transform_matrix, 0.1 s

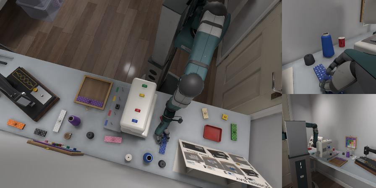R 208 -501 29, 63 -40 -66, -54 -84 0, 13, tips 15 27 125, 15 67 126, 6 43 74. Base. Camera 86 -676 1141, -14 30 -94, 84 55 5
matrix: 0.557 -0.537 0.633 0.208 -0.353 -0.843 -0.405 -0.501 0.751 0.002 -0.660 0.029; gripper: 0.013; thumb: 0.015 0.027 0.125; index: 0.015 0.067 0.126; middle: 0.006 0.043 0.074
base: 0.000 0.000 0.000

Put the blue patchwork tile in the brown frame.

matrix: 0.558 -0.539 0.632 0.208 -0.354 -0.842 -0.406 -0.501 0.751 0.003 -0.660 0.027
